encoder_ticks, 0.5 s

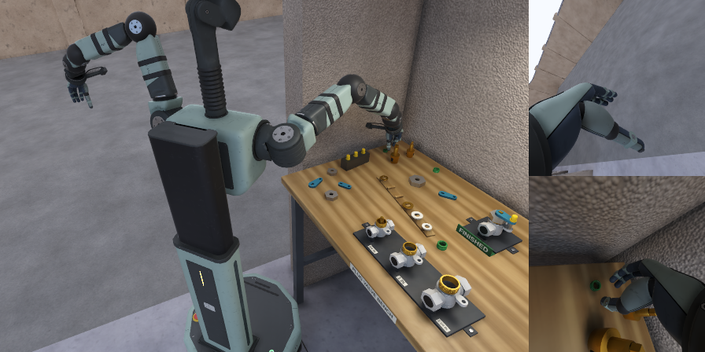R joints 112 18 -21 64 -21 -9 -4, 644 -425 37, 0 -2 -100, 99 -11 0, 27, tips 12 19 105, 20 59 105, 5 60 105, -8 34 55. L joints 167 10 -115 111 -43 -23 -7, 75 629 319, 0 3 -100, -31 -95 -2, 81, tips 13 10 103, 18 -89 104, 3 -89 105, -11 -90 102. Torso joints 718. Base. Camera -690 -575 810, 70 41 -58, 46 -89 -7
3320,2255,1804,2772,1804,1950,2007,27,12,19,105,20,59,105,5,60,105,-8,34,55,3950,2163,740,3311,1562,1787,1968,81,13,10,103,18,-89,104,3,-89,105,-11,-90,102,718,0,0,2048

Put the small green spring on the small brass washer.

3309,2234,1817,2775,1822,1961,2020,28,13,19,105,20,59,105,5,59,105,-8,33,55,3950,2163,740,3311,1562,1787,1968,81,13,10,103,18,-89,104,3,-89,105,-11,-90,102,718,0,0,2048
